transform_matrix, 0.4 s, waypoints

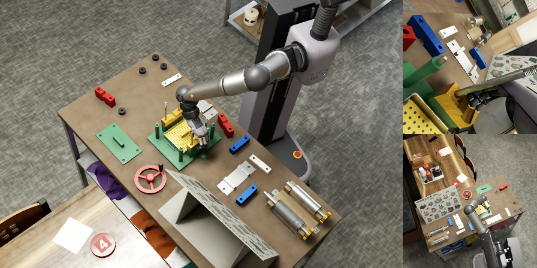R 149 -528 81, 4 -12 -99, 96 28 0, 46, tips 13 9 104, 17 68 106, 3 67 106, -10 69 102. Base. Camera 1013 -1016 1646, -47 27 -84, 42 91 6
matrix: -0.276 0.960 0.039 0.149 0.953 0.279 -0.122 -0.528 -0.128 0.003 -0.992 0.081; gripper: 0.046; thumb: 0.013 0.009 0.104; index: 0.017 0.068 0.106; middle: 0.003 0.067 0.106; ring: -0.010 0.069 0.102
base: 0.000 0.000 0.000

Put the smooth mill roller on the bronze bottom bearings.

matrix: -0.275 0.960 0.048 0.149 0.952 0.279 -0.127 -0.528 -0.136 0.011 -0.991 0.131; gripper: 0.069; thumb: 0.013 -0.002 0.104; index: 0.017 0.081 0.105; middle: 0.003 0.080 0.105; ring: -0.010 0.081 0.102
